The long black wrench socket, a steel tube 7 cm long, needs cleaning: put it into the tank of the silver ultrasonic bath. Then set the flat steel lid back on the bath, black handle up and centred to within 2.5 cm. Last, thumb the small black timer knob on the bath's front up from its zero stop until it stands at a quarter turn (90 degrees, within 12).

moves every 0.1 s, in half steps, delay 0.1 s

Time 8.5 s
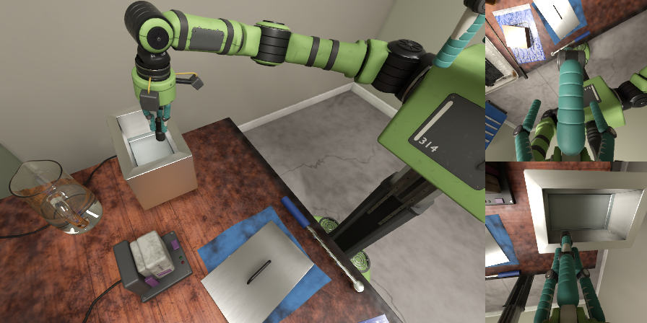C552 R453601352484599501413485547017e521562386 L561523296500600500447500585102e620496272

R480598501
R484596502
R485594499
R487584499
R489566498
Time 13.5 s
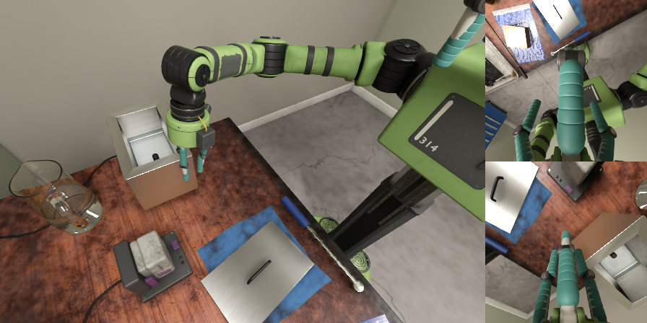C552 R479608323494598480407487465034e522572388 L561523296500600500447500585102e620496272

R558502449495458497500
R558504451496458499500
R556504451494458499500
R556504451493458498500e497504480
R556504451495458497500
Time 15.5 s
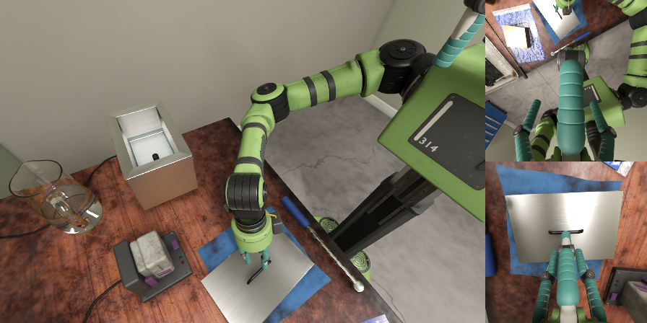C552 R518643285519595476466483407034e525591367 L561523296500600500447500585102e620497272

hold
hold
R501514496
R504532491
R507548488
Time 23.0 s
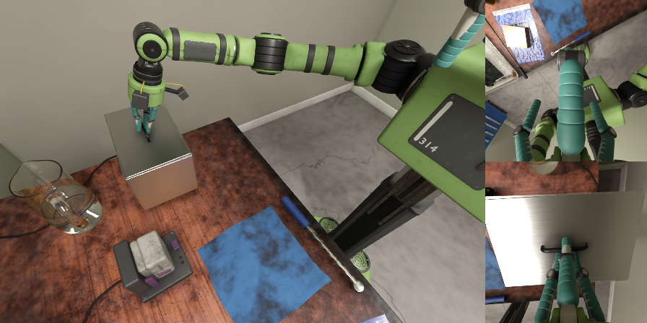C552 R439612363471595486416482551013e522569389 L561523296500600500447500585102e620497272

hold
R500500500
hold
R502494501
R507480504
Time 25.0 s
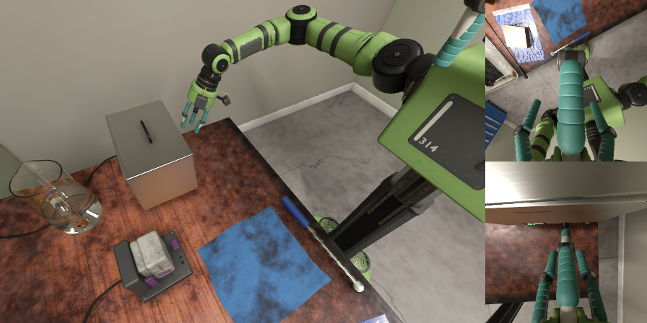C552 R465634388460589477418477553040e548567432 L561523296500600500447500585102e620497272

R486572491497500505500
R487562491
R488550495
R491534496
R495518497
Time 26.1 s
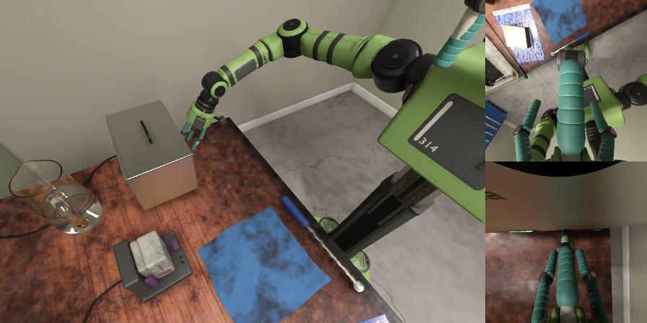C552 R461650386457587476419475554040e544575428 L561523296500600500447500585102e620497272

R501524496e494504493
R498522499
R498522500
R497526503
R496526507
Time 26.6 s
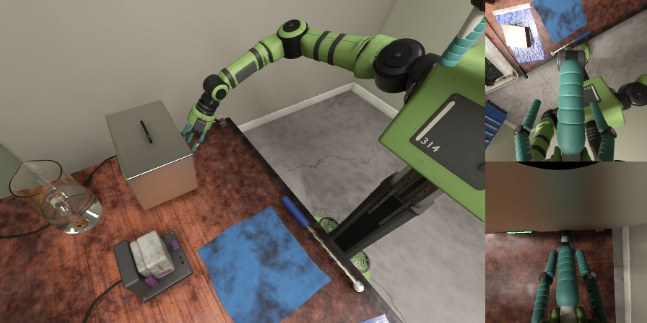C552 R461652385456586475420474554040e543575427 L562523296500600500447500585102e620497272

R494526510
R495524514
R494524516
hold
R492524518
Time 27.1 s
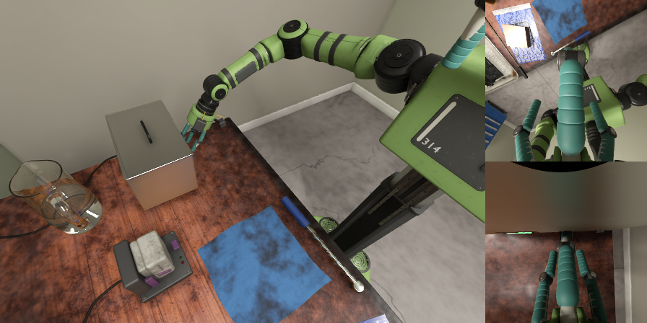C552 R460652385455585474419474553040e543576427 L563523295500600500447500585102e620497272

hold
hold
R494524518
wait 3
R493526520
hold
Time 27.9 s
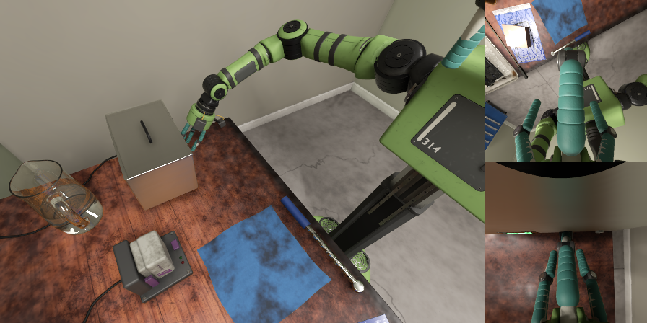C552 R460652385456585473419475553040e543576426 L563523295500600500447500585102e620497272

hold
R493526522
hold
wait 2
R491528523
R492528525
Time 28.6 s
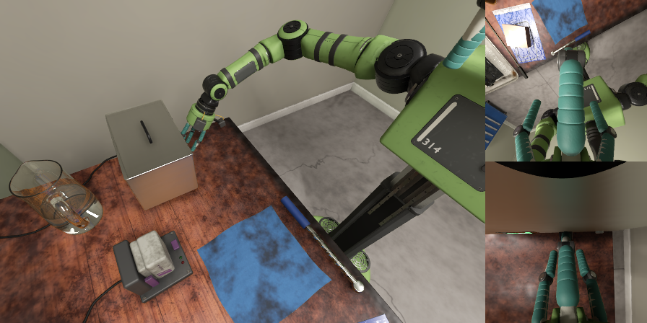C552 R460652385456585473419475553040e543576426 L563523295500600500447499585102e620497272

hold
hold
R492528525
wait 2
R490530527
hold
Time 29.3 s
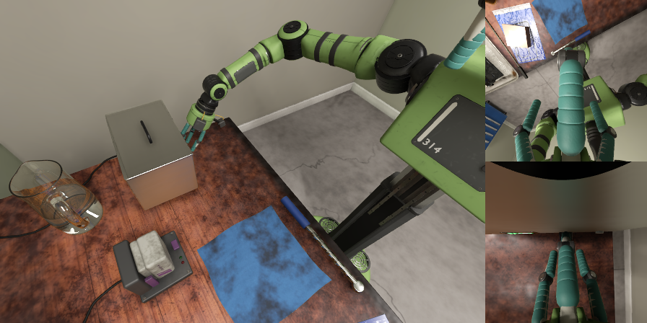C552 R460652385456585473419475553040e543576426 L563523295499600500447499585102e620497272

hold
R492530527
hold
hold
hold
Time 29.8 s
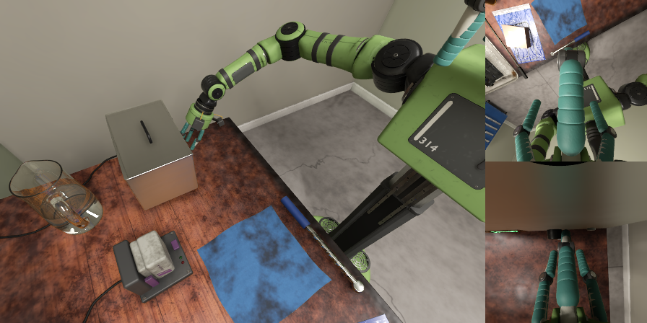C552 R459656389457587475419475554040e543577426 L561523297500600500447500585102e620497272

hold
hold
hold
hold
R501498494
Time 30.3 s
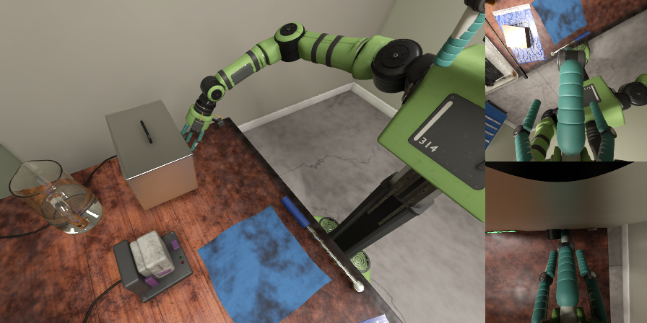C552 R459656389457587476419475554040e543577426 L561523296500600500447500585102e620497272

R501496494
hold
R502494493
hold
hold
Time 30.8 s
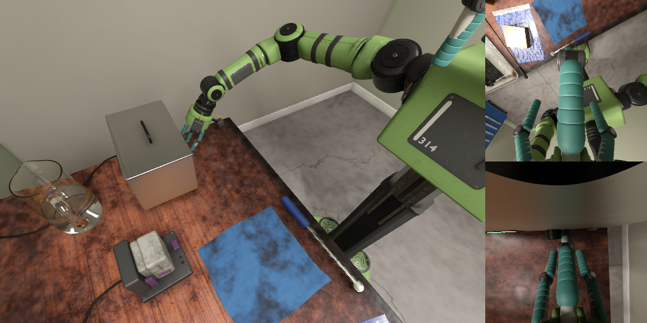C552 R459656389457587476419475554040e543577426 L561523296500600500447500585102e620497272

hold
R502492491
R502490491
hold
R502490491
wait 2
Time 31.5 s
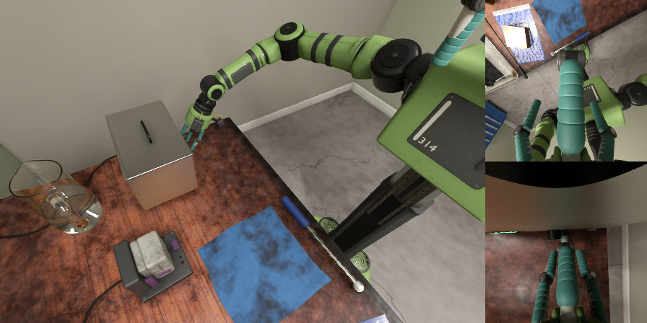C552 R459655389457587476420475554040e543577426 L561523297500600500447500585102e620497272

hold
R500496498
R499496506
R505488511500498498500
R513476519503498495500
R528460524506498490500
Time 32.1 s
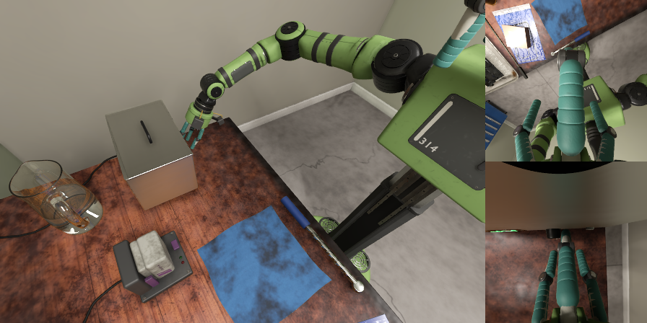C552 R459654390458588476419476553040e543576426 L561523296500600500447500585102e620497272

R542444527509500487500
R548434527508500484500
R550434527508500484500
R538448522507500486500
R526464514506500490500
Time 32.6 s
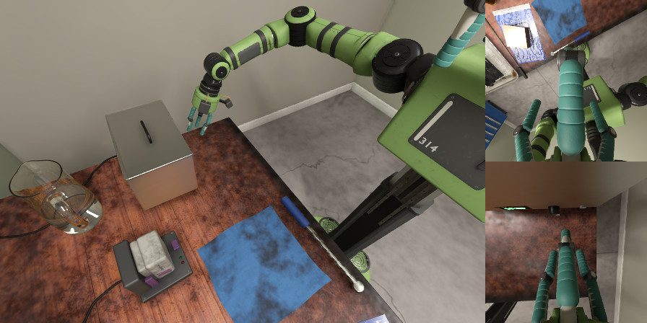C552 R469641396468593481417481552040e548568432 L561523296500600500447500585102e620497272

R514482507
hold
hold
R500500500
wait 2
R500500500500500500540
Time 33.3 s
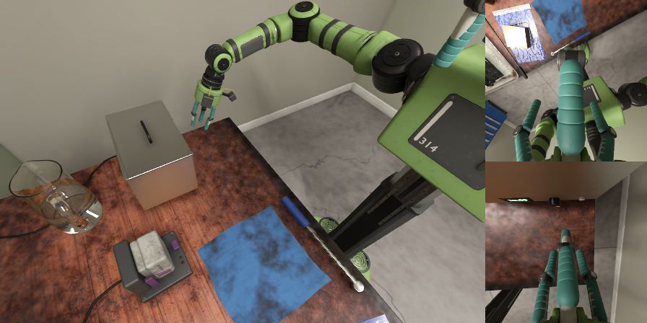C552 R472637398471594483416483552040e550565434 L561523296500600500447500585102e620497272

R500500500500500500540
R500500500500500500540
R500500500500500500540
R500500500500500500540
R500500500500500500540
R500500500500500500540
R500500500500500500524
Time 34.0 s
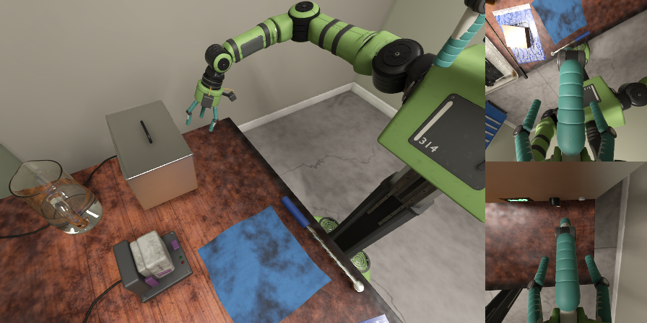C552 R472637398471594483416483552090e550565434 L561523296500600500447500585102e620497272

hold
hold
hold
hold
hold
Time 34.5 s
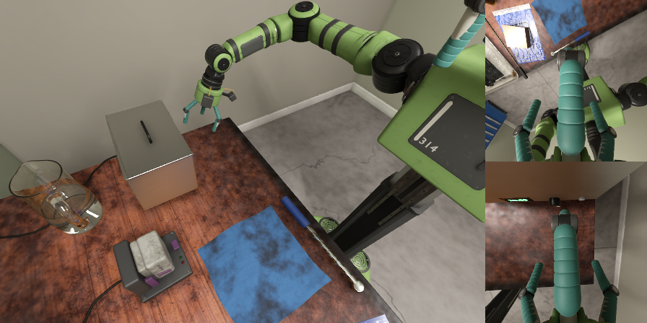C552 R472637398471594483416483552102e550565434 L561523296500600500447500585102e620497272

hold
hold
hold
hold
hold
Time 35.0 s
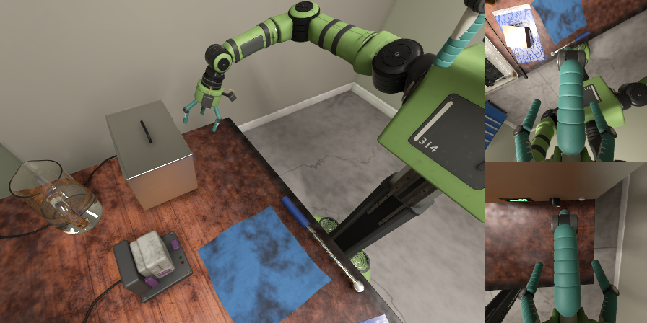C552 R472637398471594483416483552102e550565434 L561523296500600500447500585102e620497272

done
